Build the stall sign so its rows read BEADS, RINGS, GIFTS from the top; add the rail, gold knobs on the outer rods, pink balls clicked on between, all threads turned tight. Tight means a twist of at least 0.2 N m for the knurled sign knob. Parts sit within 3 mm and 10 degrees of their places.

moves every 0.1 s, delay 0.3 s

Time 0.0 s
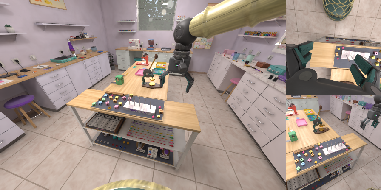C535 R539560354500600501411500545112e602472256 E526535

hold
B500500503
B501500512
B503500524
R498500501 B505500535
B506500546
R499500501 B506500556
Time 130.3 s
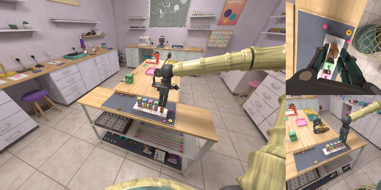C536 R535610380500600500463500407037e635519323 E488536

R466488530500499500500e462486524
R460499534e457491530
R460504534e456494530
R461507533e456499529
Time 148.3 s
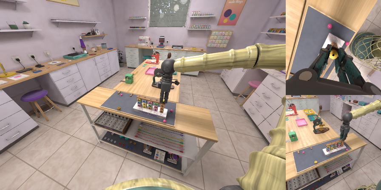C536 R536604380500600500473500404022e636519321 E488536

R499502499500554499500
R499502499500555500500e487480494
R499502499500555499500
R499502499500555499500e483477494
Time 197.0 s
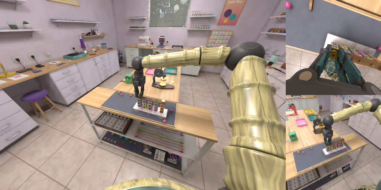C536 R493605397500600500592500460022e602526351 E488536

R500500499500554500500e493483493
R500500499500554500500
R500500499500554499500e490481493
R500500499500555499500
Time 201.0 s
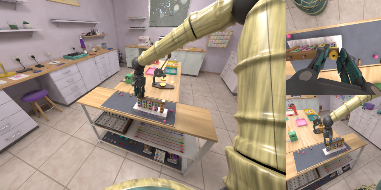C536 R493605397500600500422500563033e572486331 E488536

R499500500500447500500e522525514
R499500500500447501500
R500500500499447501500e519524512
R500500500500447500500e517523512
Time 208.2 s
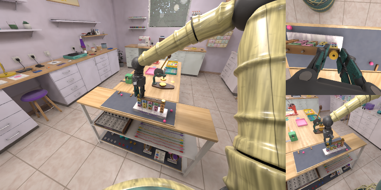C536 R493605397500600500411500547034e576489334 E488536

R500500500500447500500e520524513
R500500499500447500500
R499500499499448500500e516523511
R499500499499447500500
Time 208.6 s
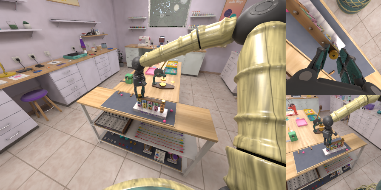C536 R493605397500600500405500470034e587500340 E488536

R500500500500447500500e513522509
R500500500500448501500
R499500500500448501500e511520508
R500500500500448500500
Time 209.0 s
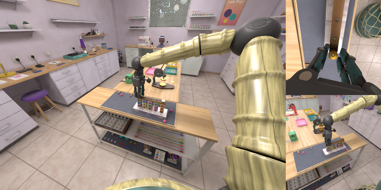C536 R493605397500600500455500411033e594509345 E488536

R500501500500447500500e508519508
R499500499500447500500
R500500500500447500500e507518507
R500500499500448500500
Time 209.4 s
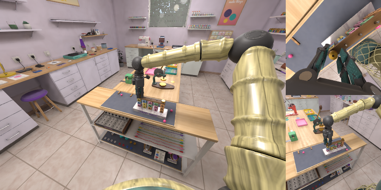C536 R493605397500600500532500405033e599518348 E488536

R500500500500447500500e505517506
R499500500500449500500
R499500500500457500500e504513504
R500500499499468500500
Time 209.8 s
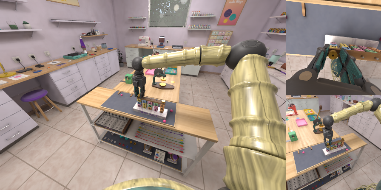C536 R493605397500600500590500456033e602525351 E488536

R500499500499481500500
R499500500500490500500
R499500499500495500500
hold
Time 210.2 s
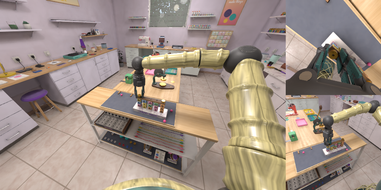C536 R493605397500600500599500512034e603531353 E488536

hold
R500500500500501500467
hold
hold
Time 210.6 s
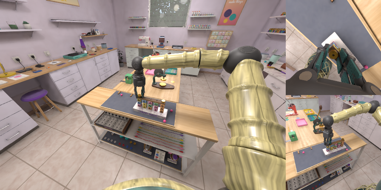C536 R493605397500600500598500519034e603531353 E488536

hold
hold
hold
hold
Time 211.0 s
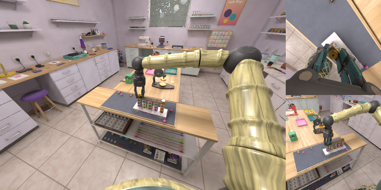C536 R493605397500600500598500518033e603531353 E488536

hold
R500500500500502500500
R500500500500511500500
R500500500500524500500e499495498
R500500500501537500500
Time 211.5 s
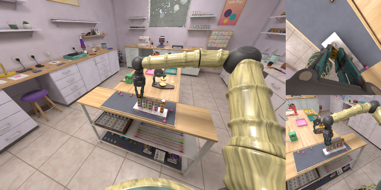C536 R493605397500600500598500518021e603531353 E488536

R500500500501547500500e497488496
R500500500500552499500
R500500500500553499500e494485495
R500500500500553499500
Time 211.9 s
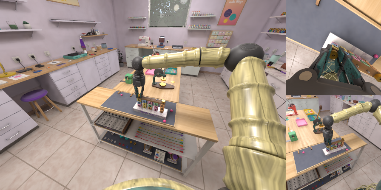C536 R493605397500600500597500476021e602528352 E488536

R500500500500553499500e493484494
R500500499500553499500
R500500499500553499500e492482493
R500500499500553499500
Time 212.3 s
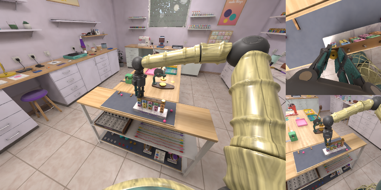C536 R493605397499600500551500414021e600522350 E488536

R500500499500554499500e489480492
R500500499500556499500
R500500499499556499500e486478491
R500500499499555499500
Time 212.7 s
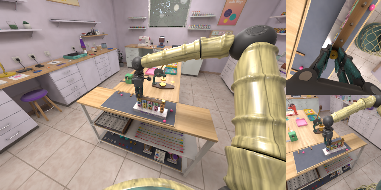C536 R493605397499600500474500403021e597514347 E488536

R500500499500555499500e484477489
R500500499500556499500
R500500499500555499500e479476487
R500500499500555499500
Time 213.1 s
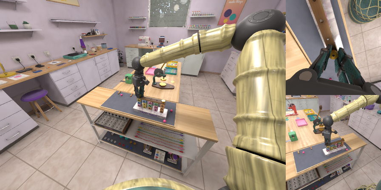C536 R493605397500600500411500454021e591505343 E488536

R500500499500555499500e475475485
R500500499500555499500
R500500499500555499500e469475484
R500500499500555499500
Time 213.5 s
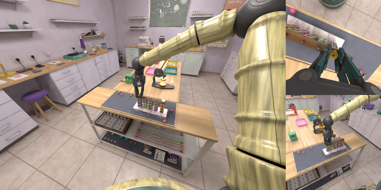C536 R493605397499600500406499535021e582494337 E488536

R500500499499555499500e463477482
R500500499500548499500e466482484
R500500499500537498500
R500500499500525499500
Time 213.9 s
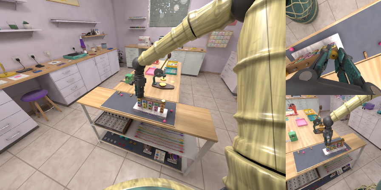C536 R493606397499600500463499593021e570484330 E488536

R500500499500514499512
R500500499500506499500
hold
hold
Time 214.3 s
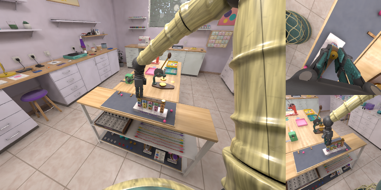C536 R493605397499600500512500599021e559478325 E488536

hold
hold
R499500500500488500500e512506507
R499500500500475500500
R501500500499462500500
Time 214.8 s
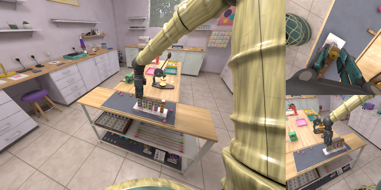C536 R493605397500600500515500599033e556477324 E488536

R500500500499453500500e534519517
R499500500500448501500
R501501500500447501500e534524518
R500500500500448500500
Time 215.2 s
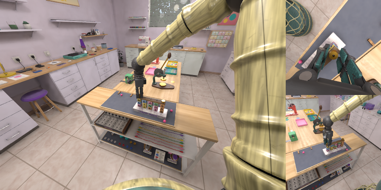C536 R493606397500600500489500599033e563481327 E488536

R499500500500447500500e527525516
R499500500500447500500
R501500500499447500500e524526515
R500500499499447500500
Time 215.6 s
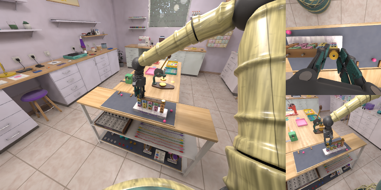C536 R493606397500600500417500556033e577490335 E488536

R499500500500447501500e520525513
R499500500500447501500
R500500500500447500500e515523511
R500500499500447500500
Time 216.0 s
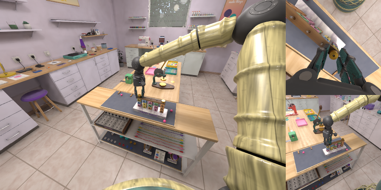C536 R493605397500600500402500480033e587501341 E488536

R500500499500447500500e512521509
R500500500500448500500
R499501500500447500500e510521509
R499500500500447500500
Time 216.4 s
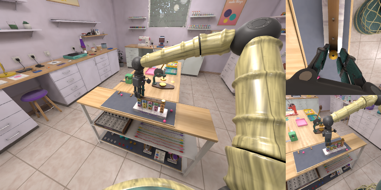C536 R493605397500600500446500416033e594510345 E488536

R500500500499447500500e508519507
R500500500499448500500
R500500500500447500500e508517506
R499500499500447501500
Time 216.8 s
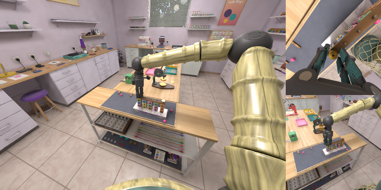C536 R493606397500600500522500402033e599519349 E488536

R500500499500447501500e506516505
R500500500500447500500
R500500500500449500500e504515505
R499500500500458500500
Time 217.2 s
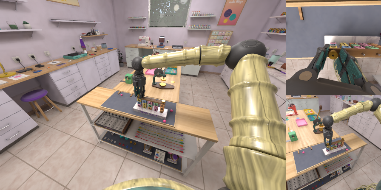C536 R493606397500600500585500447033e602526351 E488536

R500500500500468500500
R499499499500480500500e502506502
R499499499500489500500
hold
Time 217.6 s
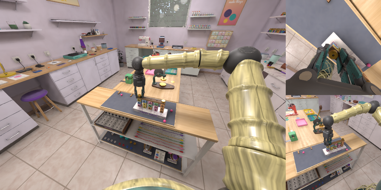C536 R493606397500600500599500517033e603532353 E488536

hold
hold
R500500500500500500467
hold
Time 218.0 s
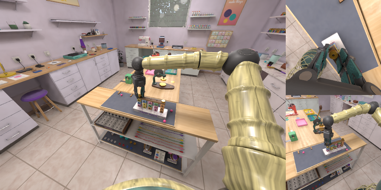C536 R493606397500600500593500537033e604533354 E488536

hold
hold
R500500499500506500500
R500500499500518500500
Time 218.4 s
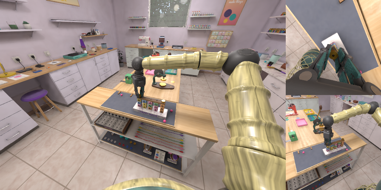C536 R493606397500600500593500537023e604534354 E488536

R500500499500531500500e498493498
R500500499500542500500
R500500499500550500500e496486495
R500500499500553500500e496487495
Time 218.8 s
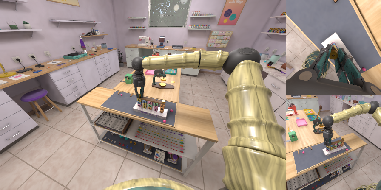C536 R493606397500600500598500520022e604532353 E488536

R500500499500554499500
R500500499500554499500e494484495
R500500499500554499500
R500500499500554499500e493483494
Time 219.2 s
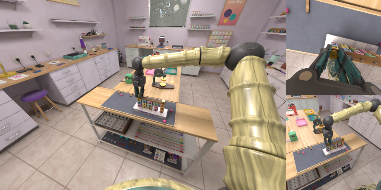C536 R493605397500600500586500449022e602527352 E488536

R500500499500554499500
R500500499500554499500e491482493
R500500499500554499500
R500500499500554500500e489480492
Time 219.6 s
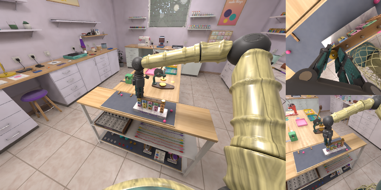C536 R493606397500600500522500402022e599520349 E488536

R500500499500554500500
R500500499500554499500e487479491
R500500499500555499500
R500500499500553499500e483478489
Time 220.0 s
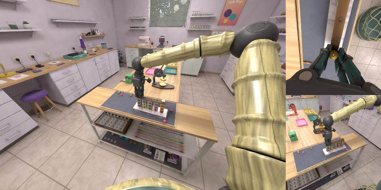C536 R493606397499600500445500417022e595512346 E488536

R500500499500553499500
R500500499500554499500e479476488
R500500499500554499500
R500500499500554499500e475476486
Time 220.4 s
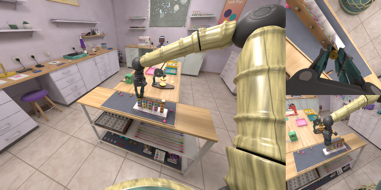C536 R493605397500600500402500482022e589502342 E488536

R500500499500552499500
R500500499499547499500
R500500499499541499500e476482488
R500500499500535499500
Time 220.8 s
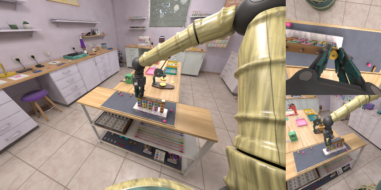C536 R493606397500600500419499559022e580492336 E488536

R500500499500529499500
R500500499500524499500e484491493
R500500499500520499500
R500500499499517500500
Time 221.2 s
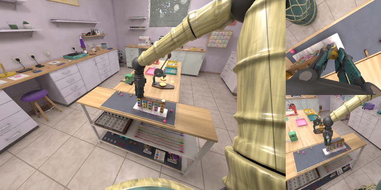C536 R493606397499600500463499593022e570484330 E488536

R500500499499514500500
R500500499500510500500
R500500499500507499500
hold
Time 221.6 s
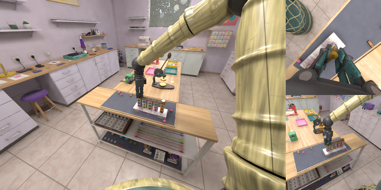C536 R493606397500600500487500599023e565481328 E488536

hold
R500500499500502500512
hold
hold
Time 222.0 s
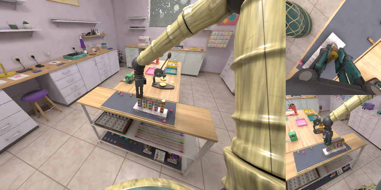C536 R493606397500600500493500600022e563480327 E488536

hold
hold
hold
R500490500500499500500
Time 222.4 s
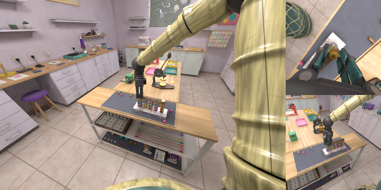C536 R493606397500600500494500600034e563480327 E488536

R498480502500497500500e507497495
R490478508500492500500e505503502
R482486516500486500500
R475497526499483500500
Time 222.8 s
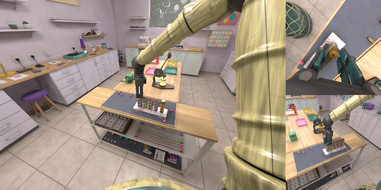C536 R493603397500600500494500600034e563480326 E488536

R470505530500482500500
R467512532500481500500e479528531
R465516533500481500500e478533533
R465520534500482500500e475535532
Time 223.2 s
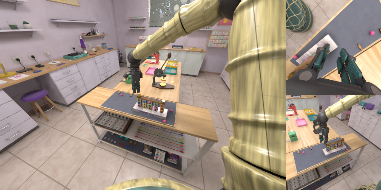C536 R485598406500600499473501596034e562483331 E488536

R465522533501482501500e472536529
R465523533501482501500e471538527
R466525533501482501500e470540526
R466527533501482501500e469542524
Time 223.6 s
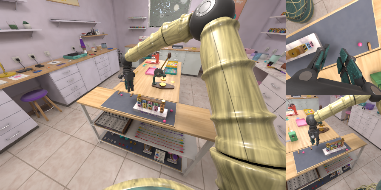C536 R470605420501600499448501585034e552497344 E488536

R467528531501482501500e469544521
R471527527501482500500e472543518
R476525523501484500500e475538514
R485519515501488501500
